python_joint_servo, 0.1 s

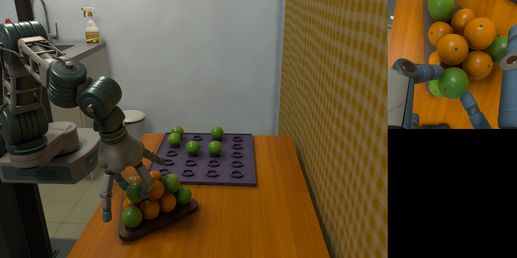R joints 92 -52 22 96 -32 62 18, 411 -328 110, 13 23 -97, 87 -49 0, 42, tips 0 -31 157, 108 0 151, 0 30 157, -97 0 156. Torso joints 465. Base. Camera 650 -1096 580, -10 92 -37, 99 10 -3
arm.servo_j([1.607, -0.908, 0.379, 1.672, -0.563, 1.075, 0.316])
arm.gripper.move(0.042)
arm.move_thumb(0.000, -0.031, 0.157)
arm.move_index(0.108, 0.000, 0.151)
arm.move_middle(0.000, 0.030, 0.157)
arm.move_ring(-0.097, 0.000, 0.156)
torso.move(0.465)
base.move(0.000, 0.000, 0.000)

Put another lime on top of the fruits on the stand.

arm.servo_j([1.614, -0.923, 0.388, 1.693, -0.532, 1.045, 0.288])
arm.gripper.move(0.027)
arm.move_thumb(0.000, -0.025, 0.155)
arm.move_index(0.109, 0.000, 0.150)
arm.move_middle(0.000, 0.021, 0.154)
